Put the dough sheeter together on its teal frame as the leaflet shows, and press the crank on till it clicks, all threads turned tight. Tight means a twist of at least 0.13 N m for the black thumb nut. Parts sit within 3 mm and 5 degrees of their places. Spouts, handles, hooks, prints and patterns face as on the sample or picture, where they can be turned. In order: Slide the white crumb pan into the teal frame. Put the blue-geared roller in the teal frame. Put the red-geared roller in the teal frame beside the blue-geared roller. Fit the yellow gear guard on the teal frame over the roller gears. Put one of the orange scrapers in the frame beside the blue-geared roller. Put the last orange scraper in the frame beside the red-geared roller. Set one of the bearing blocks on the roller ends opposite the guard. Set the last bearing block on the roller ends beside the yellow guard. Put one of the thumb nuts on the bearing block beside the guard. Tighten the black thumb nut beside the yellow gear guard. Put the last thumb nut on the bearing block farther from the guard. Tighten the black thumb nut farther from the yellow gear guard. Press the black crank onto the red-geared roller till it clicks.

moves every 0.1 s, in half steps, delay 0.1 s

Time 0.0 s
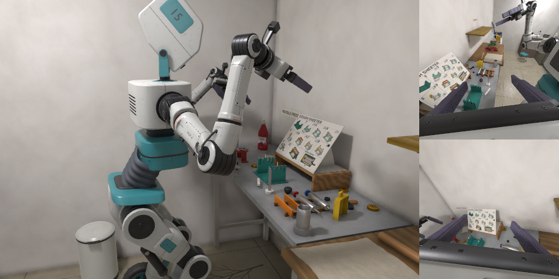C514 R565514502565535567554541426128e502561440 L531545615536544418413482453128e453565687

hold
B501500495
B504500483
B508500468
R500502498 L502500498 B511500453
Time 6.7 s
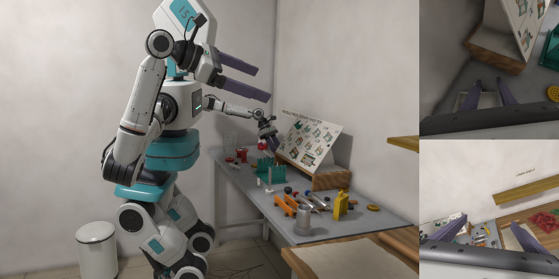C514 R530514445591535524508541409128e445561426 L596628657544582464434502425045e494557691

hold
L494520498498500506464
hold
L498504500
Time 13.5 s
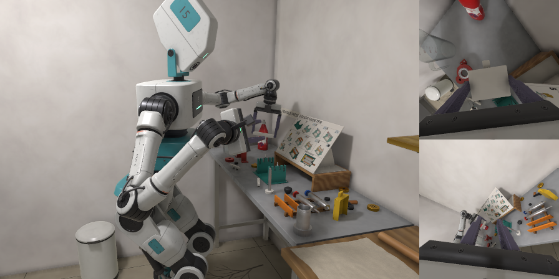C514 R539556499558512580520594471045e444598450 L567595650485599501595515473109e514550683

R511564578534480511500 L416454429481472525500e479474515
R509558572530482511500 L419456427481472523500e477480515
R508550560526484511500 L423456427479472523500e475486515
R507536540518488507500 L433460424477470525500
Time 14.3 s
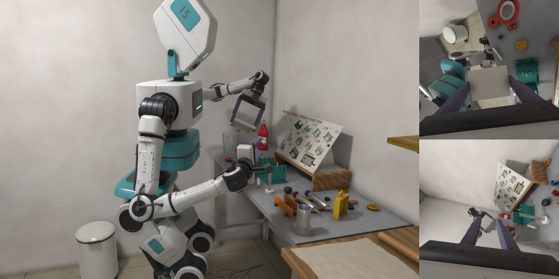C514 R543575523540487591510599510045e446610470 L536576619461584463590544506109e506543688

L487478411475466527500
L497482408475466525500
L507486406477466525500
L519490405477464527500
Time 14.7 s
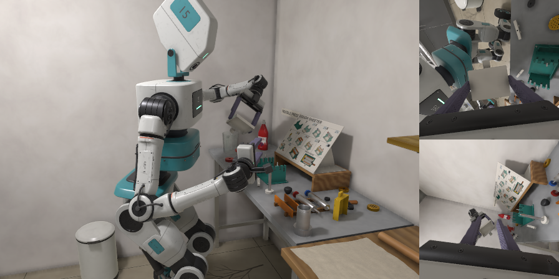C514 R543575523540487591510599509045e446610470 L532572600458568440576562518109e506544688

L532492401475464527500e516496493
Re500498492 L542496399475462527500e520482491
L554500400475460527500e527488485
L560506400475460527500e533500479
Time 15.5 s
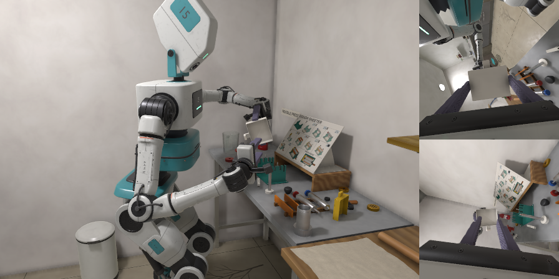C514 R543575522540487591510599509045e446610469 L552571554483523404527595518109e521546678

L551508428481468521500e535520465
L538508449487478516500
L525508471494486510500
L512504486
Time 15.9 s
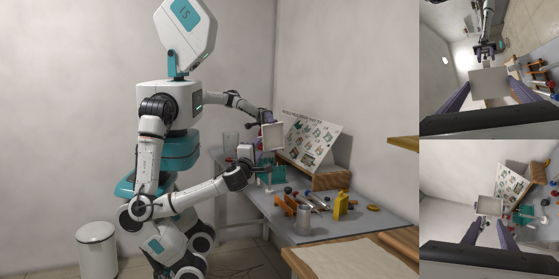C514 R543575522540488591510599509045e446610469 L561572540499510401511599510109e527551672

hold
hold
hold
B500500499
B500500496
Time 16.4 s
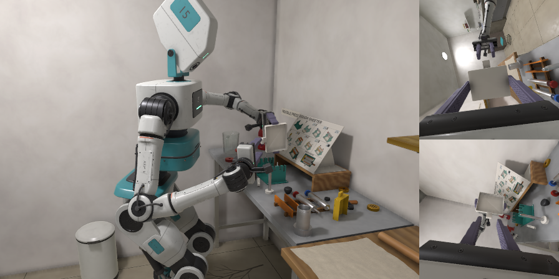C514 R543575522540488591510599509045e446610469 L562572539501510400510599510109e527551672

B500500492
B500500487
B500500483
B500500479
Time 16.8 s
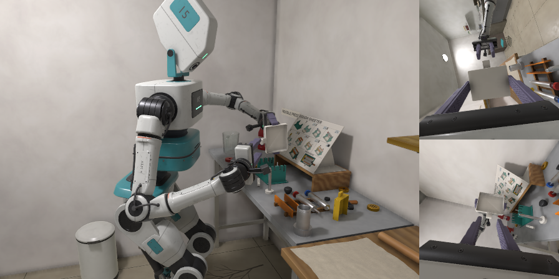C514 R541575520543487590510599509045e444610469 L561572536498510401510599509109e529551670

B500500474
R498500498 B500500470
L500500498 B500500466
B500500462
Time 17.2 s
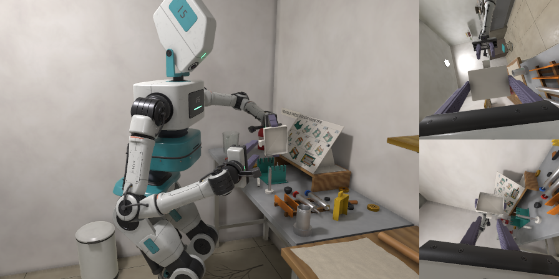C514 R537575512550487586511599508045e436610469 L558572527489510401511599509109e537551664

B500500458
B500500454
B500500451
B500500447
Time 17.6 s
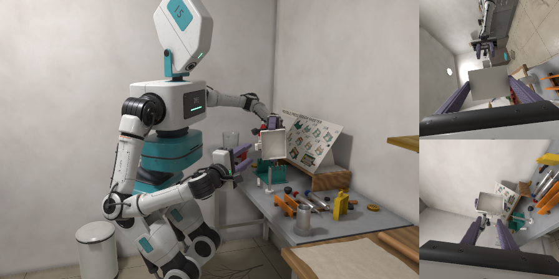C514 R530575501561488578512599506045e425610472 L553572513476510403512599507109e550551651

B500500444
B500500440
B500500437
B500500434
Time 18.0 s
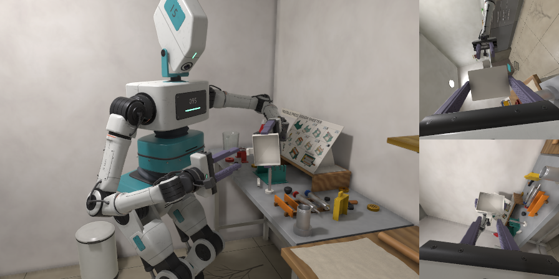C514 R518575487574488566513599504045e410610477 L543572495460510409513599505109e564551633

B500500432
B500500429
L498500500 B500500427
B500500424
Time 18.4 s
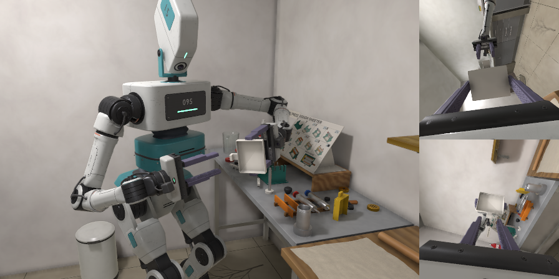C514 R501575475586488549514599501045e393610487 L526572477441510420514599502109e576551608

B500500422
B500500420
B500500419
B500500418
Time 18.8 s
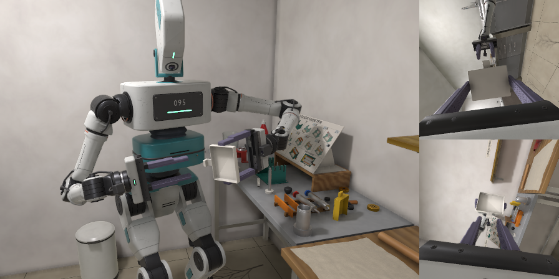C514 R479575465595488527513599498045e377610503 L504572461424510436514599499109e583551576

B500500417
B500500415
B500500414
R498500500 B500500414
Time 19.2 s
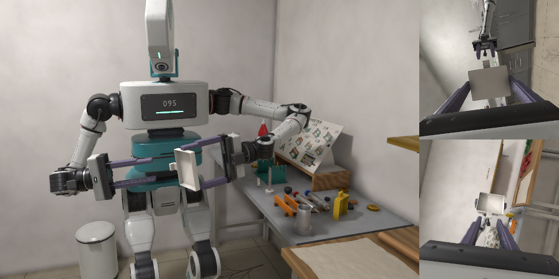C514 R453575460599488502512599495045e365610523 L476572450410510458513599495109e583551542

B500500414
B500500414
B500500414
B500500414
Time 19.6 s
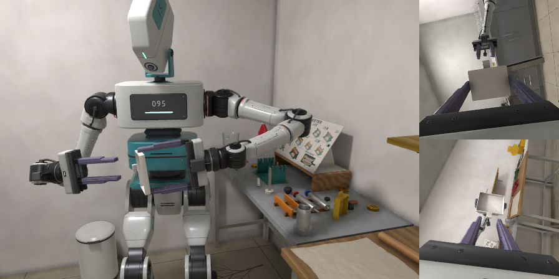C514 R426575463596488476511599491045e357610547 L446572447402510483511599492109e573551507

B500500415
B500500416
B500500417
B500500418
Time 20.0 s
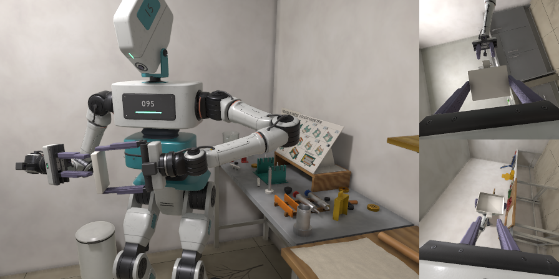C514 R401575473587488452508599489045e357610571 L417572452401510509509599489109e555551477

B500500420
B500500421
B500500423
B500500425
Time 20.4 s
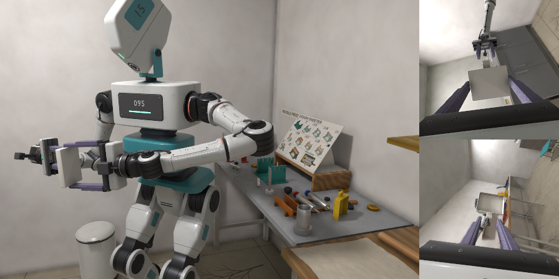C514 R381575487572488432505599487045e362610594 L391572463406510533506599487109e531551454

B500500428
B500500430
B500500433
B500500435
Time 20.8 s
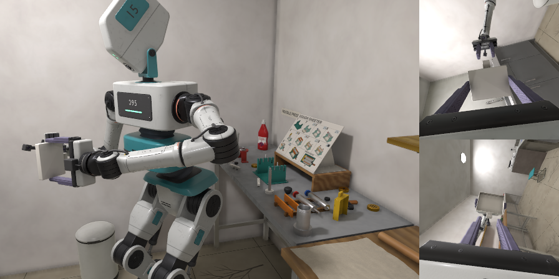C514 R366575504556488418502599487045e371610612 L371572478415510553503599486109e505551438

R502498498 B500500438
B500500442
B500500446
B500500449
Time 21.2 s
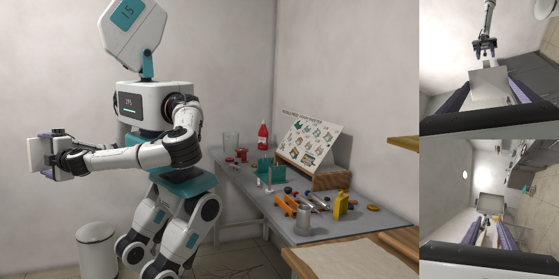C514 R357575522538488408499599486045e385610629 L355572496428510569500599486109e475551429

L500500498 B500500452
B500500456
B500500460
B500500464
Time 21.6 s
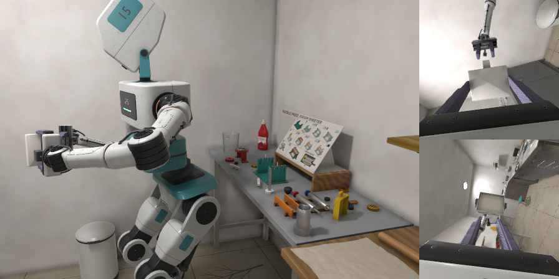C514 R352575535525488404498599487045e395610637 L347572510438510578498599486109e456551427

B500500467
B500500471
B500500476
R500500498 B500500481
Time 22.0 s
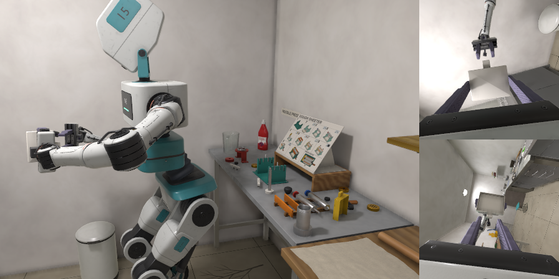C514 R350575544516487402496599487045e402610641 L343572519445510583497599486109e444551427

B500500485
L502500498 B500500489
B500500493
hold
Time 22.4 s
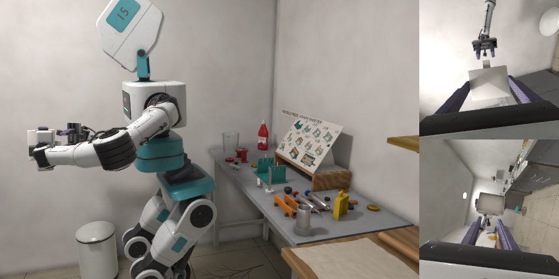C514 R349575547513487402496599487045e404610643 L342572522448510585497599486109e440551427

B500500502
B500500507
B500500511
B500500514
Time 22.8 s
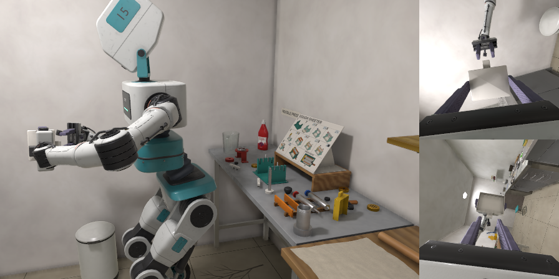C514 R350575545514487402496599487045e403610642 L343572521447510584497599486109e442551427

B500500517
B500500522
R500500498500498500500 B500500526
L500498498 B500500529
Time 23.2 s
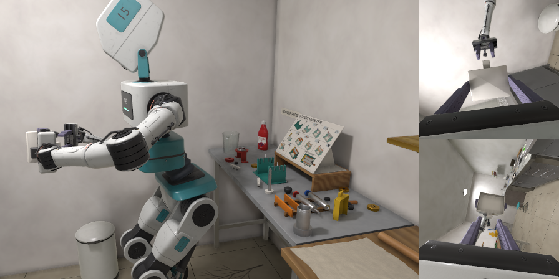C514 R351575539521487403497599486045e398610639 L345572514441510581498599486109e451551427

B500500533
B500500537
B500500541
B500500544
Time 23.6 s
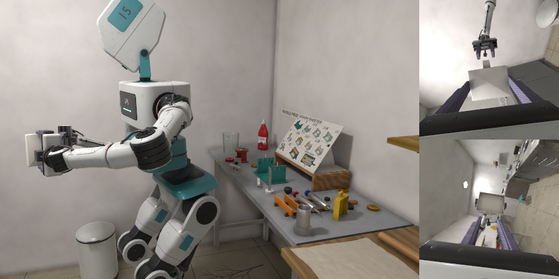C514 R354575529531487406498599486045e391610634 L350572504434510575499599486109e462551427

B500500547
B500500550
B500500554
B500500557
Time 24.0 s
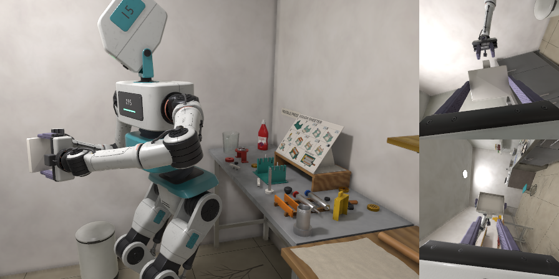C514 R359575516544487411501599486045e382610625 L360572490424510564501599486109e481551430

B500500560
B500500563
B500500565
B500500568
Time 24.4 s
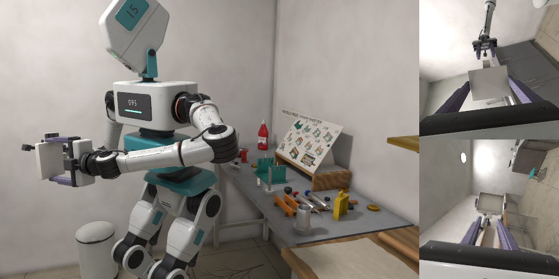C514 R369575499560487421503599487045e371610612 L375572475413510549504599487109e504551438

R502500500 L500500500 B500500570
L502500500500498500500 B500500573
B500500575
R500500500 L500500500 B500500577
